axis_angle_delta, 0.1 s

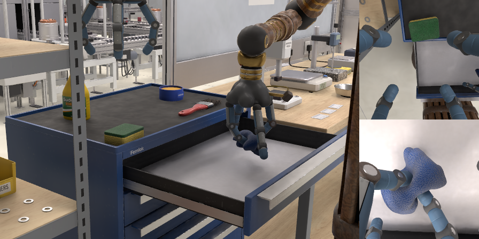R 327 -120 931, 0 0 -100, 65 76 0, 13, tips 0 -26 175, 122 0 175, -1 7 174, -116 0 177. L 533 179 1204, 0 1 -100, 67 -74 -1, 115, tips 0 67 179, 67 0 179, 0 -67 179, -67 0 179. Camera -304 1051 1356, 57 -77 -27, -80 -60 1

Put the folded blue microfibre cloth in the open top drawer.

right position: -0.3 0.0 -3.0; rotation: 0.99 0.14 0.04 0.1; gripper: 0.0; thumb: 0.0 2.2 -1.3; index: 0.6 0.0 -0.4; middle: 0.1 -3.2 -2.8; ring: 0.0 0.0 0.0
left position: 0.0 0.0 0.0; gripper: 11.5; thumb: 0.0 0.0 0.0; index: 0.0 0.0 0.0; ring: 0.0 0.0 0.0
